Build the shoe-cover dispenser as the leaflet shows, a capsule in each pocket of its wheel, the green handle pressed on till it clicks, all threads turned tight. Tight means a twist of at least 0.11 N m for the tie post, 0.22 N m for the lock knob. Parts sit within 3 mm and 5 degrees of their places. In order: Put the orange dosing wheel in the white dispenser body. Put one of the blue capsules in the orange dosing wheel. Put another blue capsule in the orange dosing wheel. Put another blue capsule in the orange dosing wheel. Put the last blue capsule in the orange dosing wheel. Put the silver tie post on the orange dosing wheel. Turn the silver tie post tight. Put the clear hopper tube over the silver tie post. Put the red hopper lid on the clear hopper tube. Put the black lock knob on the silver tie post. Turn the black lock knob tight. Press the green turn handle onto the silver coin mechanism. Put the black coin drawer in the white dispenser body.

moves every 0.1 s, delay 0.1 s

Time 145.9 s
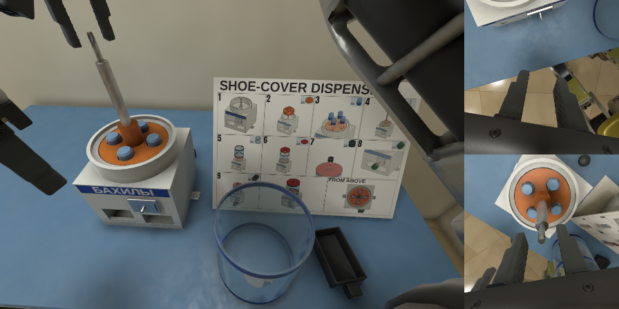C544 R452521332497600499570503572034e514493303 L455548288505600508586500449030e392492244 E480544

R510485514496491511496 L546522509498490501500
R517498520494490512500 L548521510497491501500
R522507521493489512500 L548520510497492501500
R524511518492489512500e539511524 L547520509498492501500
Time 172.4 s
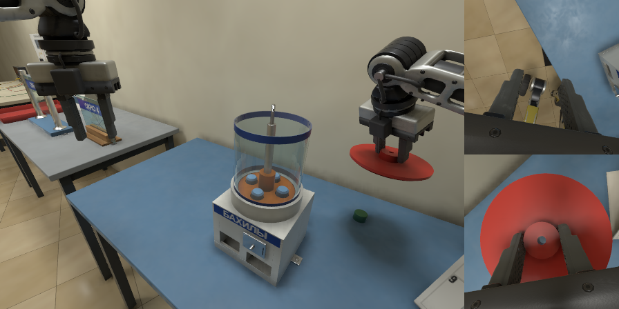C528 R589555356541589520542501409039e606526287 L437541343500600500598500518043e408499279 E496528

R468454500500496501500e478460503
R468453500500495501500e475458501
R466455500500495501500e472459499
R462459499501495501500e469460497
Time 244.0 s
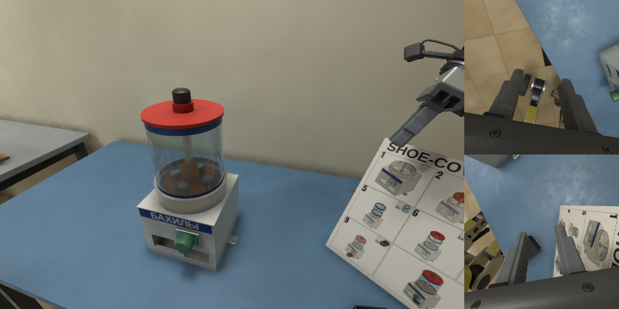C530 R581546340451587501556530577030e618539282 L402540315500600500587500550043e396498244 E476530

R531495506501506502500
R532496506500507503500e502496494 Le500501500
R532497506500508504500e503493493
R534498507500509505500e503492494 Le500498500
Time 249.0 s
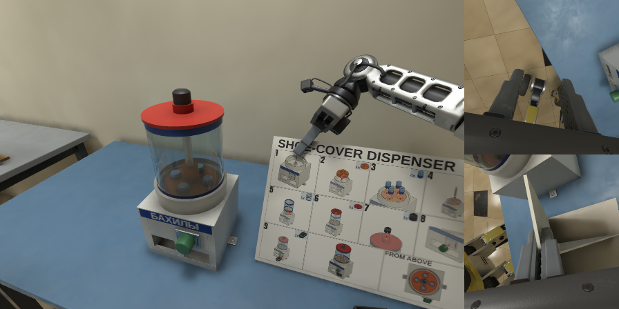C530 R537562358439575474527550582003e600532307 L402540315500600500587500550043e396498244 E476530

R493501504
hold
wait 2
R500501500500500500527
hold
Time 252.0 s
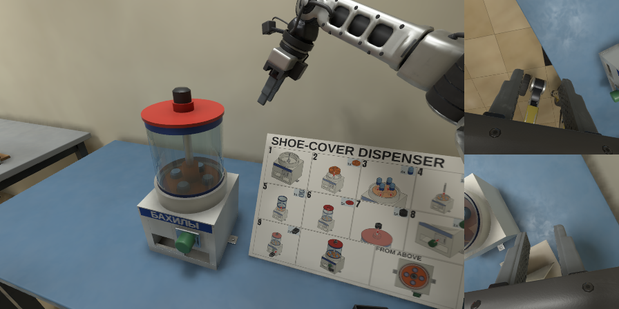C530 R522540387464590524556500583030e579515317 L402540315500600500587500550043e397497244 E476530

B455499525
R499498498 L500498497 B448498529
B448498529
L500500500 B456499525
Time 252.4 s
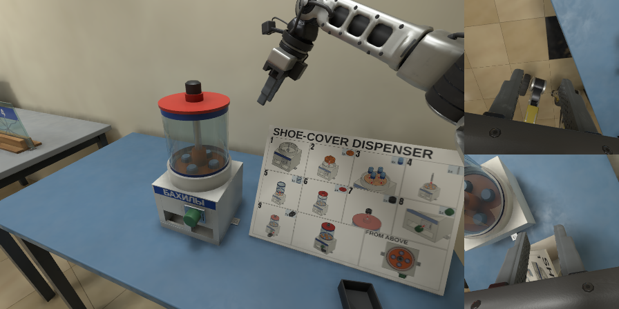C530 R521540387464590524555500583030e578516320 L401540315500600500587500550043e395498248 E476530

B469500517
R501501502 B486500507
R501502502 B494500495
B492500481
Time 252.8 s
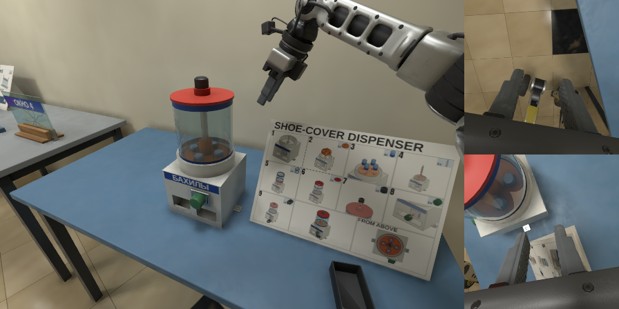C530 R522539387464590524556500583030e578516318 L401540315500600500587500550043e396498244 E476530

L501500500 B482501467
R502498498 L503498500 B473501454
B465501443
R502499499 B460502434
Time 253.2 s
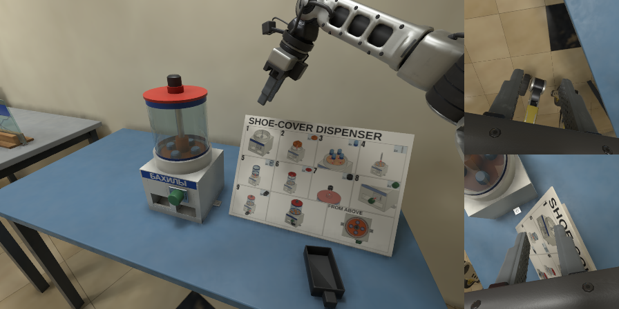C530 R522540387464590524556500583030e576516321 L402540316500600500587500550043e395498244 E476530

B456503428
R501499499 B454503425
L500500500 B455503425
B457503428
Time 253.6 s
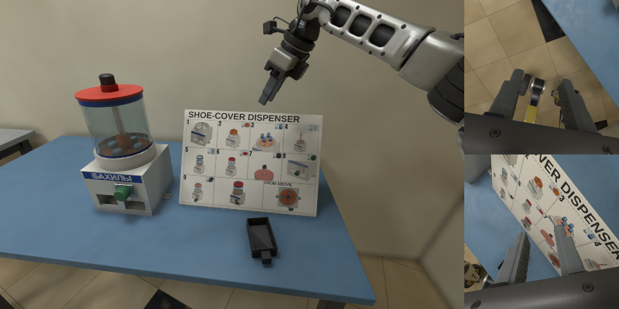C530 R522540387464590524556500583030e575516322 L402540316500600500587500550043e395498244 E476530

B461503434
B465502442
B472501452
R498500500 B479501465
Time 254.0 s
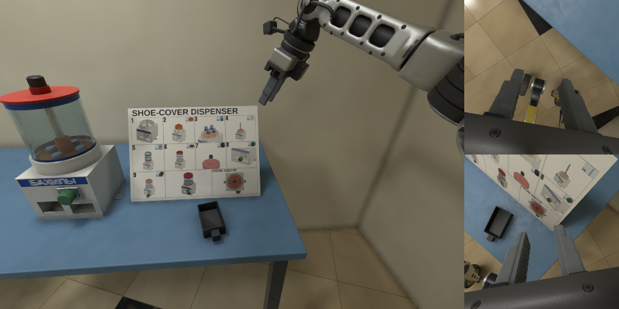C530 R522539387464590524555500583030e579516318 L402540316500600500587500550043e396498245 E476530

L499501500 B488501479
R497501501 L498501499
R498501501
hold
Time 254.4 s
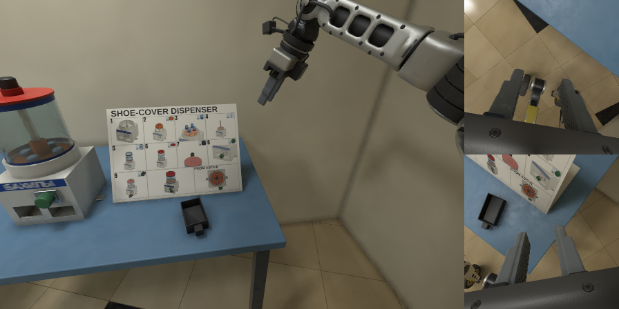C530 R522540387464590524555500583030e579516318 L402540315500600500587500550043e396498244 E476530

R500500500
hold
L499500500
hold
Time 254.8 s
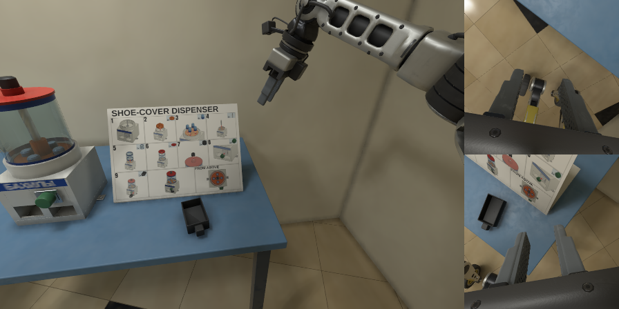C530 R522540387464590524556500583030e579516318 L402540315500600500587500550043e396498244 E476530

hold
L508504503502500501500
L518509508504501502500
L529515512506502504500
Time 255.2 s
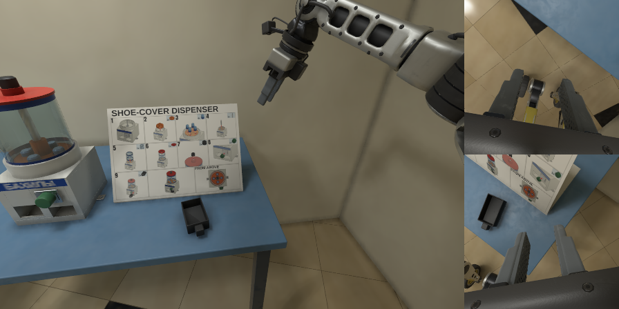C530 R522540387464590524556500583030e579516318 L404541316499600502587500550043e396498244 E476530

L537522515507502504500
L541527517509502505500
L541531517509503505500
L540533516509503505500
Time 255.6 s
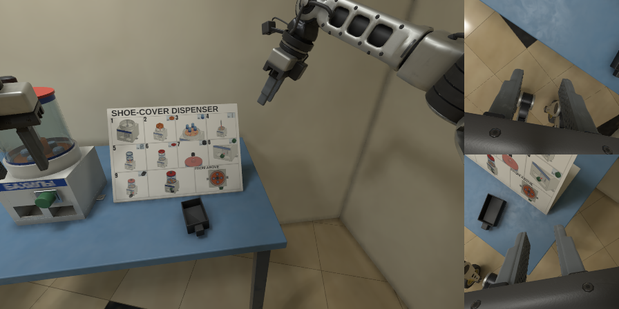C530 R522540387464590524556500583030e578516318 L419551323492599513588500547043e398498247 E476530

L539534516509502504500e514500516
L539533517510502504500
L539533517510503504500
L539533517510503504500
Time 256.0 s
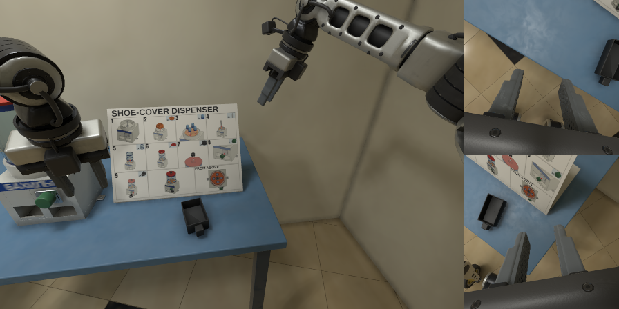C530 R522540387464590524556500583030e578516318 L436565330487595527590500544043e404498254 E476530

L540532517510502505500
L541531516510502505500
L542529517510503504500
L542528517509503503500
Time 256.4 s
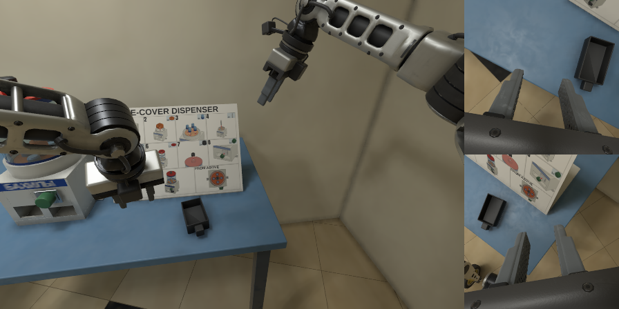C530 R522540387464590524556500583030e578516318 L453579337481589541591501541043e416501265 E476530

L543527517509502503500
L541529516509502504500
L538530516510502504500e531533521
L530529514510503504500e518542518
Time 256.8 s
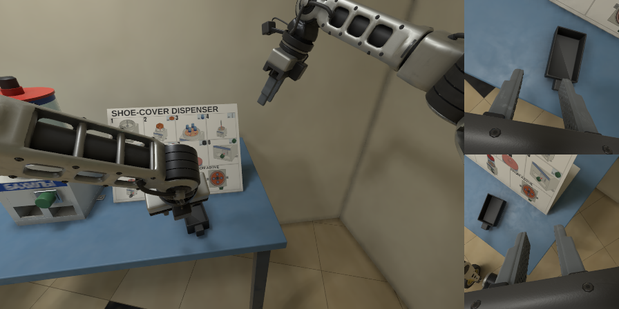C530 R522540387464590524556500583030e578516318 L471591344478582553593500538043e433508275 E476530

L521527511509502503500e509542513
L511521507508502503500e503534508
L504515504506501502500e498525504
L500508502e498514502
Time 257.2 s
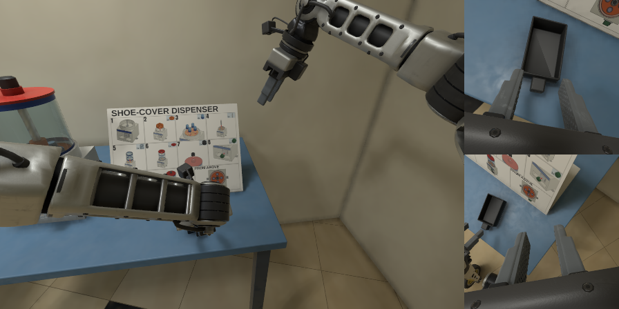C530 R522540387464590524556500583030e578516318 L479601348477574563594500535043e438524281 E476530

L499503501
hold
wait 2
L500508501e498512501
L500516503e497520501
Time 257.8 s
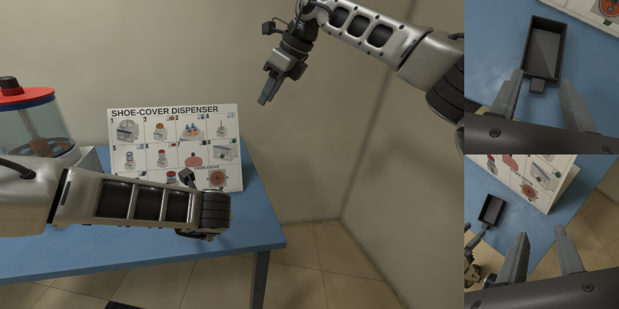C530 R522540387464590524556500583030e579516318 L479603348476573564594500535043e437529281 E476530

L499521503e499521501
L499521502
L500519501
L500515502e501516500
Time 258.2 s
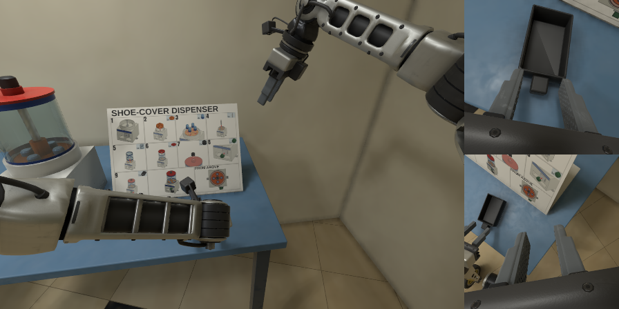C530 R522540387464590524556500583030e578516318 L479611349476573564594500535043e437536282 E476530

L500512501e498515499
L499510501e498514499
hold
L500502500
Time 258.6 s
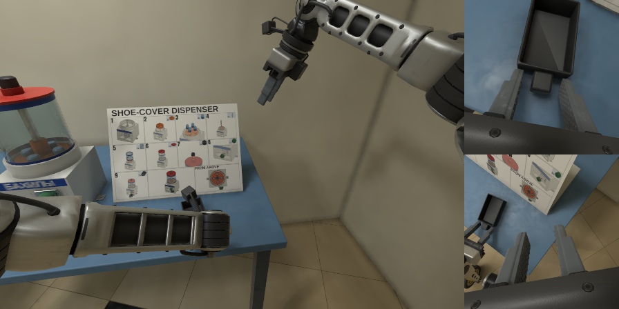C530 R522540387464590524556500583030e578516318 L479616350476573564594500535043e437542281 E476530

hold
L500500500500500500460
L500500500500500500460
L500500500500500500472
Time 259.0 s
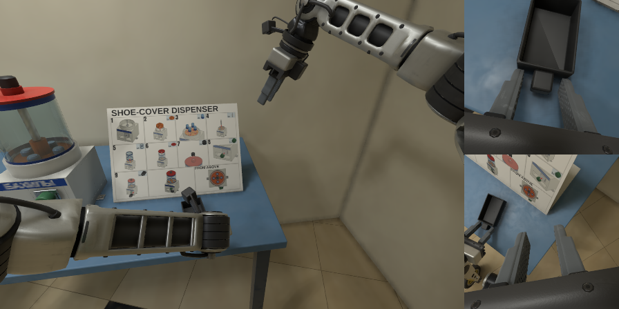C530 R522539387464590524556500583030e578516318 L479616350476573564594500535028e437542281 E476530

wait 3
E507500
E528499
E560498
E594497
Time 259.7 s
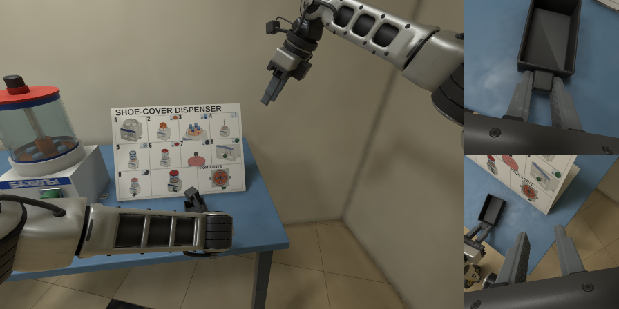C530 R531539386466590526560500580030e583516313 L486617351480573565596500529021e441542285 E479530

E622496
E639496
E642495
E632496
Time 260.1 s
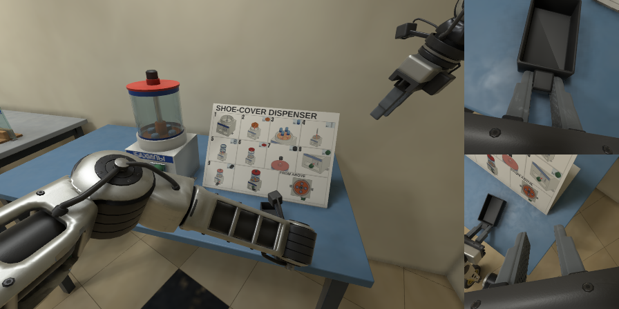C529 R604540351483590539591500541030e615516262 L547617342514573567598500479021e476543306 E508529

E608496
E574498
hold
hold
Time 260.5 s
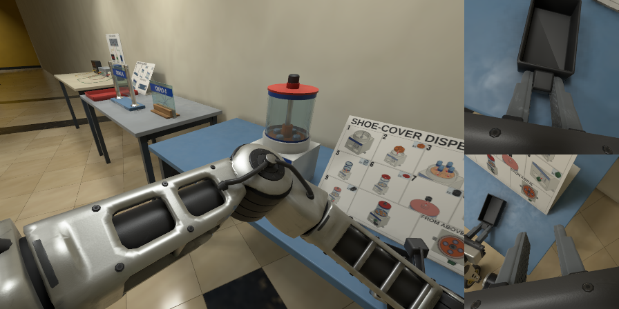C528 R645540298500590543600500500030e619516212 L590617313540573555581500441021e510543309 E533528

hold
hold
hold
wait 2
L498491501500501500500
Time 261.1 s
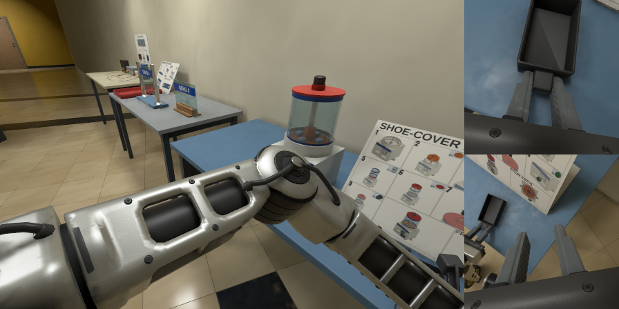C528 R649540289503590543600500494030e617516205 L595617307543573553577500437021e515543309 E536528

L495483504
L484483515501502500500
L472488525501503500500
L463492532500503500500
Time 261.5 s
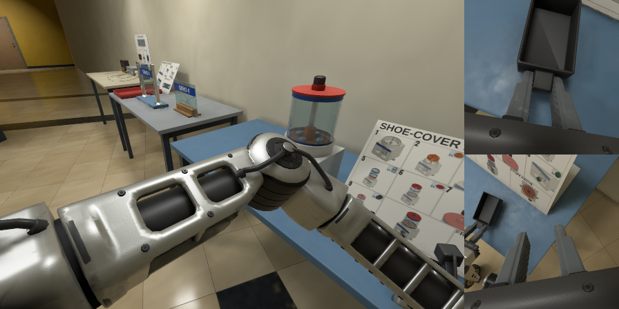C528 R649540289503590543600500494030e617516205 L592612310544573552576500435021e512539313 E536528

L461494533e462485530
L460496533500501501500e461485526
L460496533500502501500e459485523
L459496533e456488521
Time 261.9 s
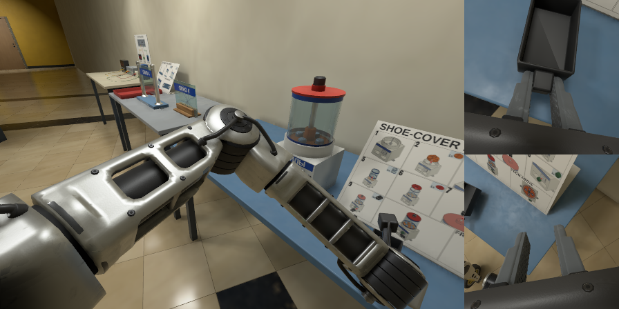C528 R649540289503590543600500494030e617516205 L576610324546573550574500433021e496533326 E536528

L458494532500501500500e454489518
L458494530500502501500e452489515
L458495530499502501500e449496512
L460497532499502501500e444505510
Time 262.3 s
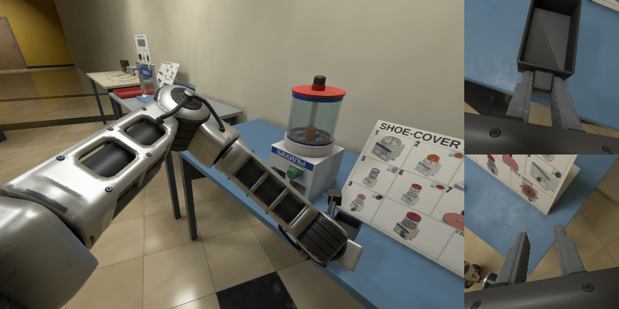C528 R649540289503590543600500494030e617516205 L558607337547574549572501430021e476528334 E536528

L462500535500502500500e445513506
L465502538501502499500e447516502
L468505540502501499500e453515499
L470508543502501499500e464512496
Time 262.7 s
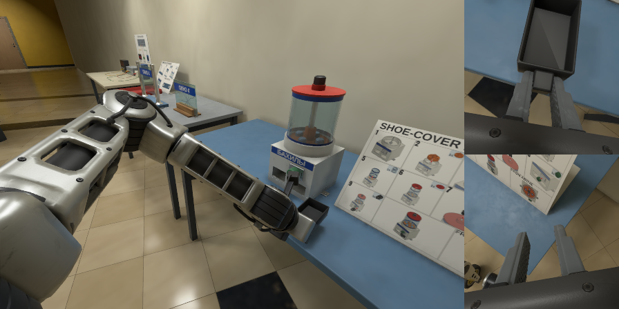C528 R649540289503590543600500494030e617516205 L542607352548574547570500428021e453531337 E536528

L474510544502502499500e470514496
Re500499500 L480510541501504499500e480510496
L487507537500505499500e492502498
L496506527499506500500e501502500
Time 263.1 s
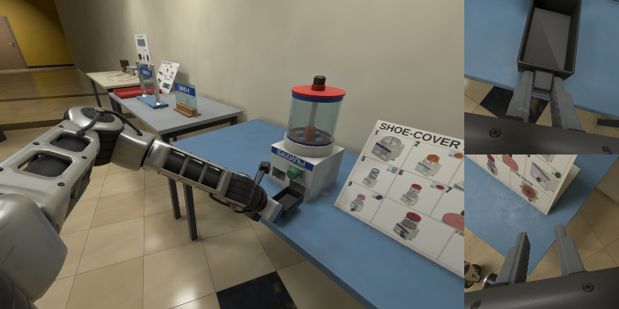C528 R649541289503590543600500494030e618516205 L530611372551572546566501425021e440537335 E536528

L505502518499505500500
L510500511500503500500
L510499508
L506499505
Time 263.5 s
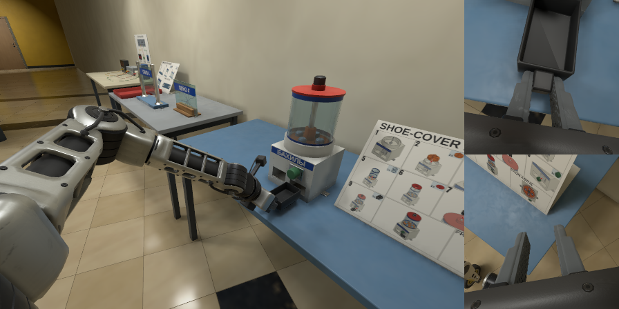C528 R649540289503590543600500494030e617516205 L532612379554573542562500421021e444536336 E536528

L502499502
hold
hold
L501500500
L502500502
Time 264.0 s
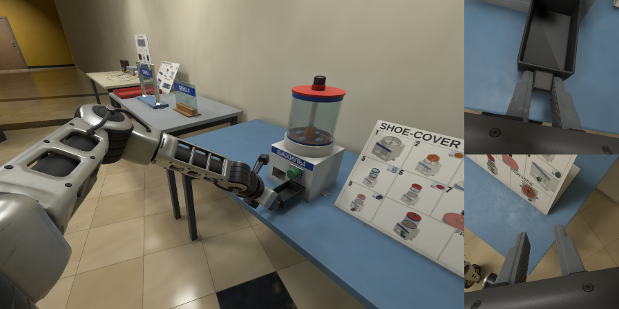C528 R649540289503590543600500494030e617516205 L533612380554573542562500421021e445536336 E536528

L504500503499501500500
L504500503
L504500502500500500500
L503500503
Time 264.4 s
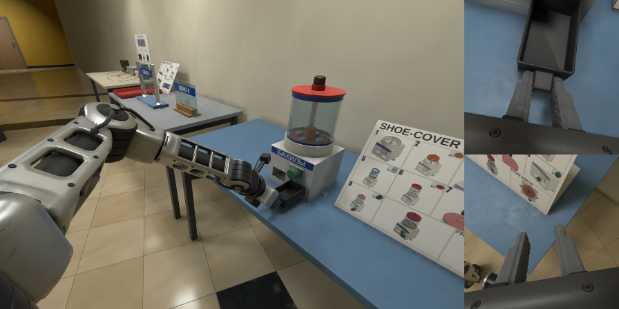C528 R649540289503590543600500494030e617516205 L535612381554573541561499421021e446535336 E536528

L504500503
L504500503
L504500503e501503500
L503500503e500505500
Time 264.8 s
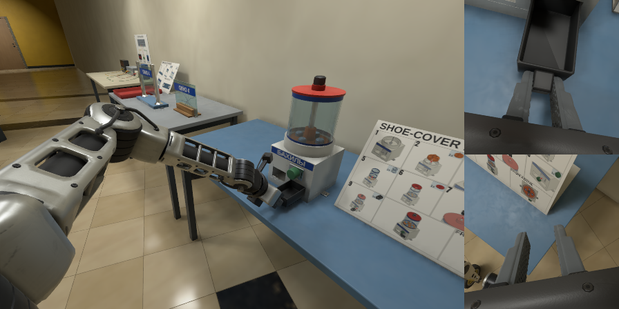C528 R649540289503590543600500494030e617516205 L536612382554573542561500421021e448536336 E536528

L502500502e501505501
Le500502500
hold
hold
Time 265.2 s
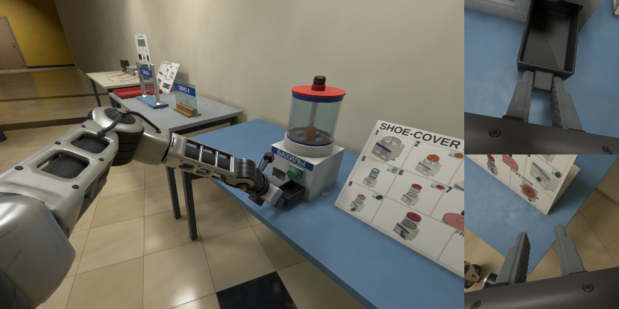C528 R649540289503590543600500494030e617516205 L537612383554573542561500421021e449537337 E536528

L506499505
L513499510
L517500513
L517500513
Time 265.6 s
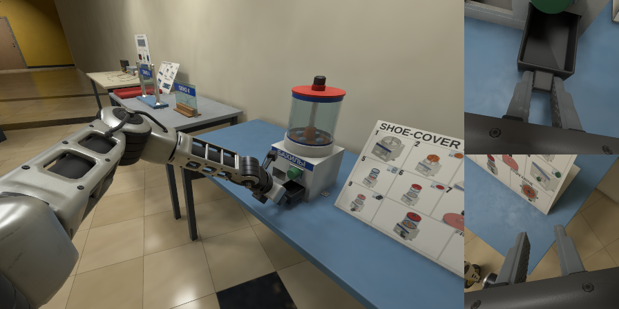C528 R649540289503590543600500494030e617516205 L542612386554573542561500421021e454537337 E536528

L517500513
L517500513
L516500514
L515499513
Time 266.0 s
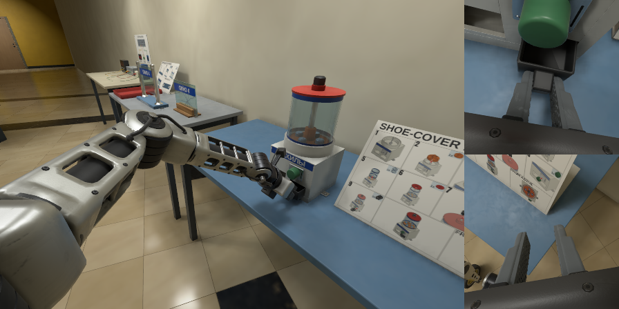C528 R649540289503590543600500494030e617516205 L549612392554573541561500421021e463540337 E536528

L511499509
L508499506
L506500505
L505500505
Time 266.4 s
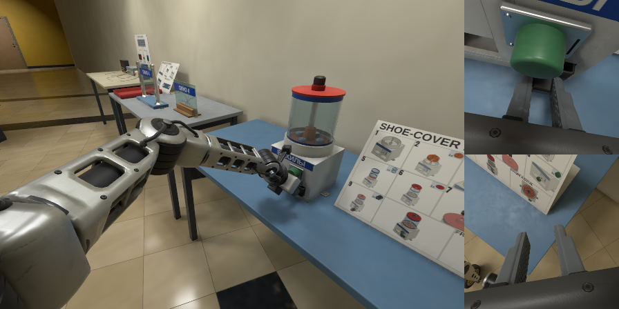C528 R649540289503590543600500494030e617516205 L553612395554573542561500421021e467542336 E536528

L505499504
L505500503
hold
L501500501
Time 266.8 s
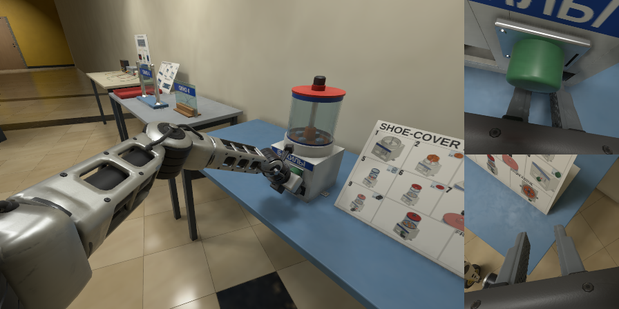C528 R649540289503590543600500494030e617516205 L555612396554573542561500421021e470544335 E536528

hold
hold
L500500500500500500515
hold
hold
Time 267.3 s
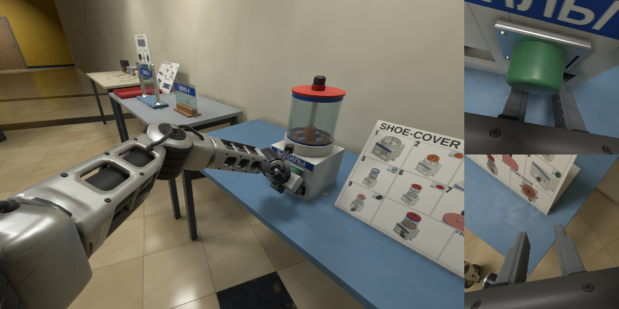C528 R649540289503590543600500494030e617516205 L555612396554573542561500421036e470544335 E536528

hold
L499499500
L495494497
L491488493499500501500
L489488491496501503500
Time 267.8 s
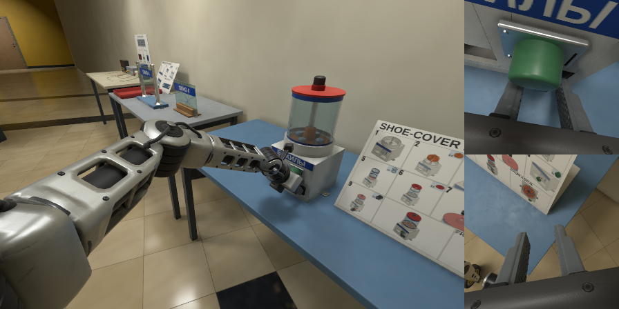C528 R649540289503590543600500494030e617516205 L553610395554573541561500421036e468541336 E536528

L488492488492502506500
Re500500500 L483498480490502507500e488488501
L478503471491502507500
L473508466
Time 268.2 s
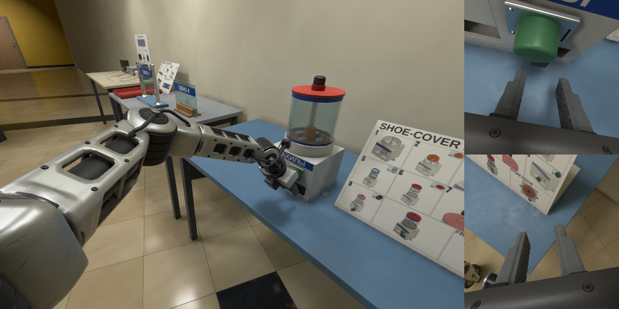C528 R649540289503590543600500494030e617516205 L547608389549581532560496420036e464537337 E536528

L470511464500500500500e464492500
L469510464504499497500e455499497
L471505470506498495500
L484491496505499496500
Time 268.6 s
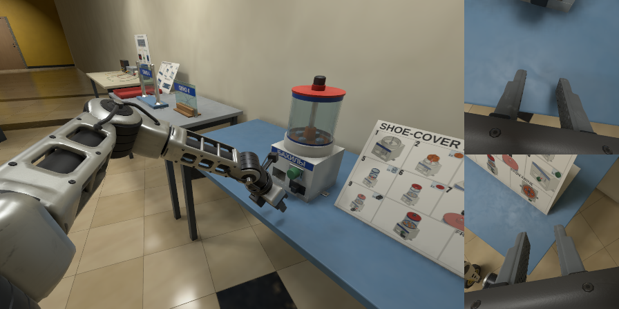C528 R649540289503590543600500494030e617516205 L533611373550579535560497420036e444534336 E536528

L497480521504499497500
L498476528504499497500
L492480519504499497500
L488485509504500497500
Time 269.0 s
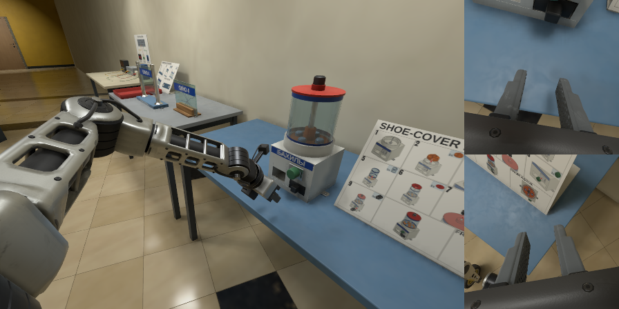C528 R649540289503590543600500494030e617516205 L531604380552576540561499421036e441533335 E536528

L490492500
L494497498
hold
hold
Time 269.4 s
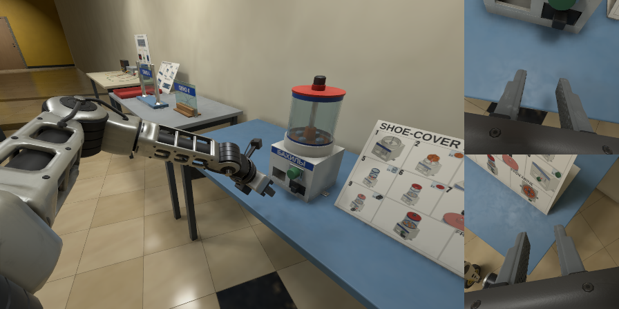C528 R649540289503590543600500494030e617516205 L527601381554573542561500421036e436532334 E536528

hold
hold
hold
hold
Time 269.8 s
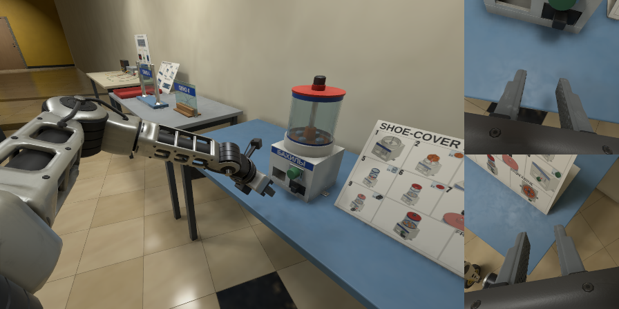C528 R649540289503590543600500494030e617516205 L528601381554573542561500421036e436532334 E536528

hold
hold
hold
hold
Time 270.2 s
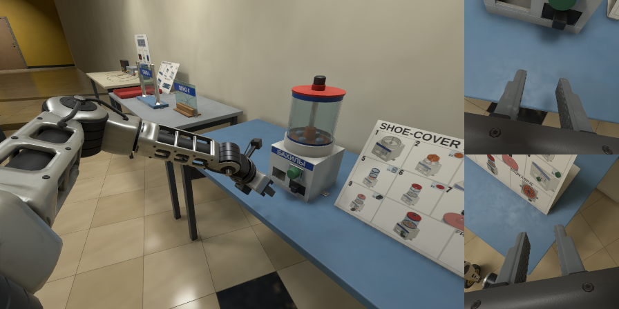C528 R649540289503590543600500494030e617516205 L528601381554573542561500421036e436532334 E536528

done
